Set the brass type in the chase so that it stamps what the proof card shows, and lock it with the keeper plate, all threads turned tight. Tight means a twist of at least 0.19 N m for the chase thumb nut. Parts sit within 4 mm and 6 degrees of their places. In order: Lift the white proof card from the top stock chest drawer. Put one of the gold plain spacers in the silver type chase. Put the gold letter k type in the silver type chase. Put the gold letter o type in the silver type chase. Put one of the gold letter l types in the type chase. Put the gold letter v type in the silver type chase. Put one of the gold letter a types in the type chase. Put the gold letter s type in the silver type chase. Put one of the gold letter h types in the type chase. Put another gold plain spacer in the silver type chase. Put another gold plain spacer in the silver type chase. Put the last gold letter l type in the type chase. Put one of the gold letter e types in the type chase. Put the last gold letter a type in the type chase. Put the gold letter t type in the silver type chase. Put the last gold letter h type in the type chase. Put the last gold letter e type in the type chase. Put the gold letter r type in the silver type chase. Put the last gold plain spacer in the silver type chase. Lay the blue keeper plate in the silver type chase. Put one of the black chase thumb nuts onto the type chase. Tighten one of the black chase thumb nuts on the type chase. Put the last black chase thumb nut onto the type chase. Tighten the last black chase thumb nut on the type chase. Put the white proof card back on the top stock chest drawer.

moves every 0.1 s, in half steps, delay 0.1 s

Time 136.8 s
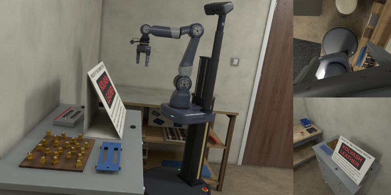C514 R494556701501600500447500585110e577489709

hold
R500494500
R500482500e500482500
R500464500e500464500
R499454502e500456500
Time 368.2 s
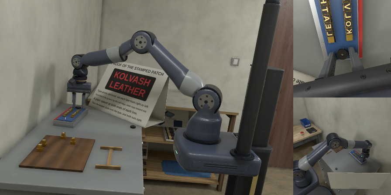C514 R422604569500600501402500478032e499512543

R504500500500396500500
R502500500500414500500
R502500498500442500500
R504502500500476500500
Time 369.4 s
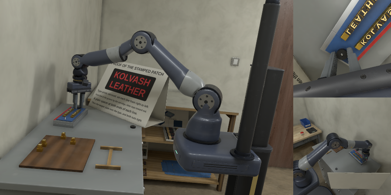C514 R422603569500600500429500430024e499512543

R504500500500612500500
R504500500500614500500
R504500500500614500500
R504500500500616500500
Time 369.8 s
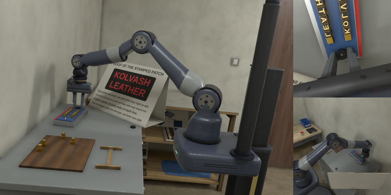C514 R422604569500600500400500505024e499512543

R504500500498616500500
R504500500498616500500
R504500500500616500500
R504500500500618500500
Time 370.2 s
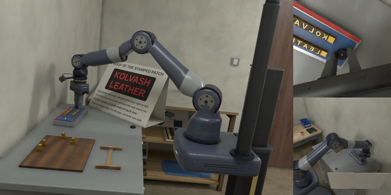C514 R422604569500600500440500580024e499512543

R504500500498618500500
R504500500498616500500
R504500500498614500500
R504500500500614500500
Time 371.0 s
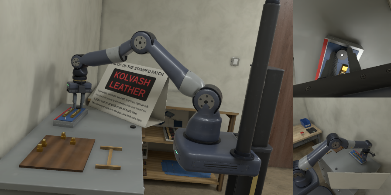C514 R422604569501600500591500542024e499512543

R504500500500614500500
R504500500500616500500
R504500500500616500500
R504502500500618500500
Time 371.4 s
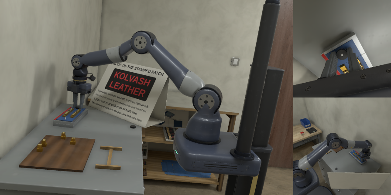C514 R422604569500600500591500458024e499512543

R504502500500616500500
R504502500498616500500
R504502500498606502500
R504500500500586500500
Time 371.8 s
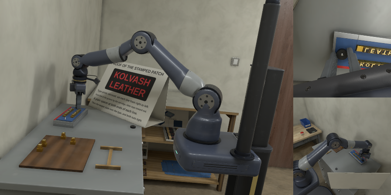C514 R422604569500600500526500403024e499512543

R504500500500556500500
R504500500500524500500
hold
hold
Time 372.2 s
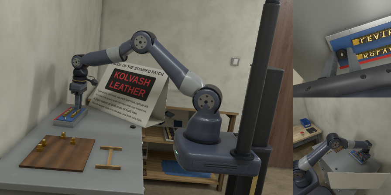C514 R422604569500600500492500400024e499512543

R504500500500500500510
R504500500500500500507
hold
hold
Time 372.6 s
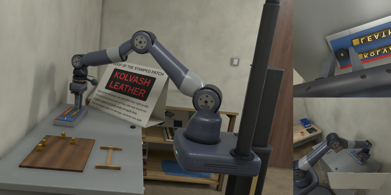C514 R422604569500600500491500400031e499512543

R504502498500492500500
R504502498500452500500
R504500500500410500500
R504500500500392500500
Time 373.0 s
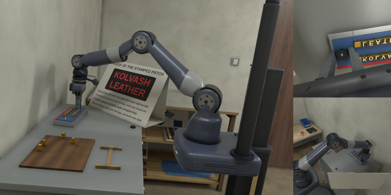C514 R422604569500600500516500401031e499512543

R504500500500386502500
R504500500500384502500
R504500500502382500500
R504502500502386500500
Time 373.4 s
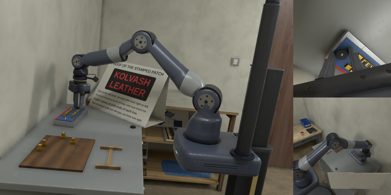C514 R422604569500600500586500449031e499512543

R504502498500386500500
R504500500500384500500
R504500500500382500500
R504500500500386500500
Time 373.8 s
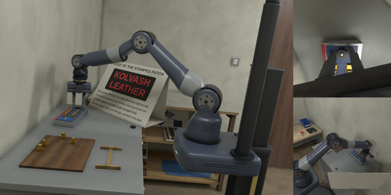C514 R422604569500600500594500533031e499512543

R504502500502382500500
R504502500502384500500
R504500498500384500500
R504500500500388500500
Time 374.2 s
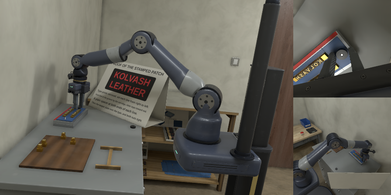C514 R422604569500600500534500594031e499512543

R504500500500394500500
R504500500500434500500
R504502500500478500484
hold
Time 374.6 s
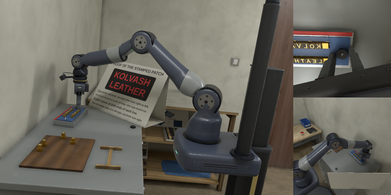C514 R422604569501600500473500596031e499512543

hold
hold
R502500500500506502500
R502500500500542500500
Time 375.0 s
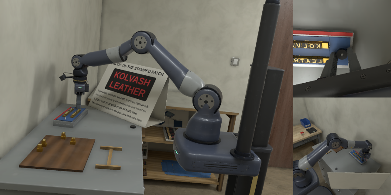C514 R422604569501600500474500596025e499512543

R502500500500582500500
R502500500500604500500
R502500500500612502500
R502500500500610502500
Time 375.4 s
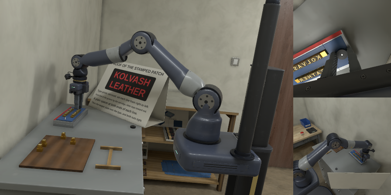C514 R422604569501600500534500594025e499512543

R504500500500604500500
R504500500500586500500
R504500500500574500500
R504500500500568502500
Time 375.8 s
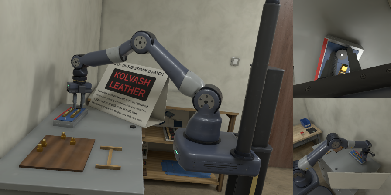C514 R422604569501600500588499548025e499512543

R504500500500566502500
R504500500498566500500
R504500502498566500500
R504500502500566500500
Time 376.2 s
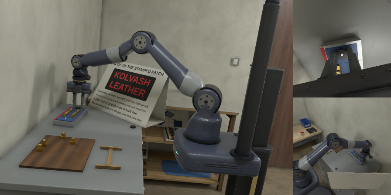C514 R422604569500600499600500498025e499512543

R504500502500566500500
R504500500500568500500
R504500500500566500500
R504500500500550500500
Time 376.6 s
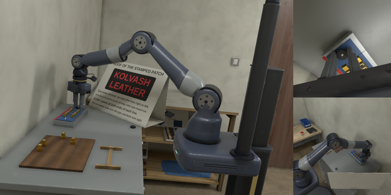C514 R422604569500600499587499451025e499512544

R504500500500532500500
R504500500500500500500
hold
hold
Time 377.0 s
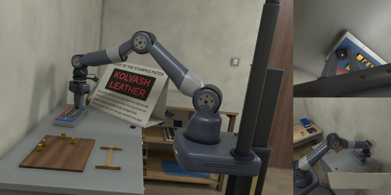C514 R422604569500600500579499439024e499512544

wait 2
R504502498500502500500
R504502498500520500500
R504502498500540500500
R504502500500544500500
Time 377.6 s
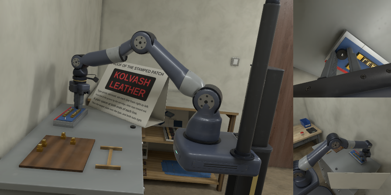C514 R422604569500600500573499432024e499512544

R504500500500538500500
R506500500500522500500
hold
hold
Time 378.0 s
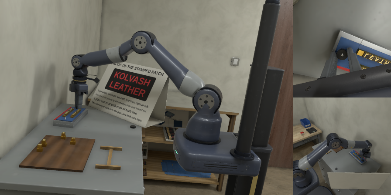C514 R422604569500600500557500418025e499512543

R504500500500502500510
R504500500500502500509
hold
hold
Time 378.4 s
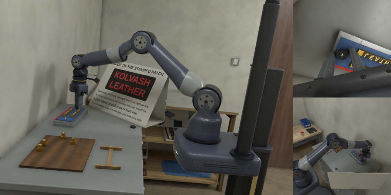C514 R422604569500600500557500418034e499512544

hold
R504490498
R506478498500498500504
R516474495500486500500
R528476491500470500500
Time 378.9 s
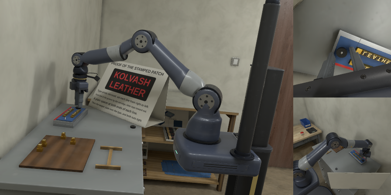C514 R422601569500600500558500419038e500511543

R547480482500448500500
R563486475500428500500
R573492471500416500500
R577498469500410500500
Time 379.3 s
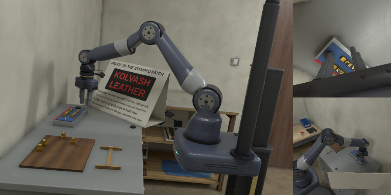C514 R433597564500600500587500451038e507501541

R579500468500408500500
R579500468500408500500
R579500468500408500500
R579500468500408500500
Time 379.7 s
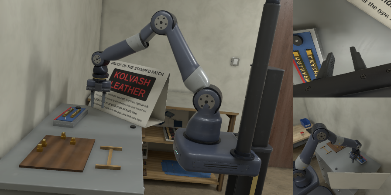C514 R450596557500600500598500519038e518490536

R577502471500410500500
R577502471500408500500
R579500470500406500500
R581500470502406500500
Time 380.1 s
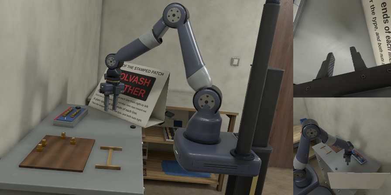C514 R466596551499600500562501578038e529482532

R579502470502410500500
R579506468500408498500
R573514471500412498500
R567522475500420500500
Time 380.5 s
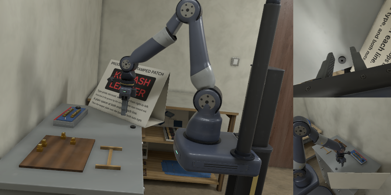C514 R483597544500600500497500600038e541477528

R551534482500440500500
R534540488500462498500
R518530493500480498500
R508510498
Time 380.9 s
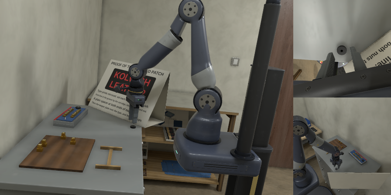C514 R493604540500600500459500591038e543476527

hold
hold
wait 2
R502502502
R500502504
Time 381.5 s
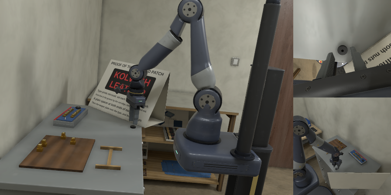C514 R493604540500600500458500591038e543476527

hold
hold
hold
R504504500
R506506500
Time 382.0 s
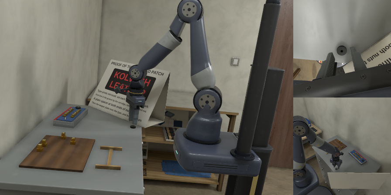C514 R493605540500600500458500591038e542476527

R506508500
R506510502
R504516502
R502522502
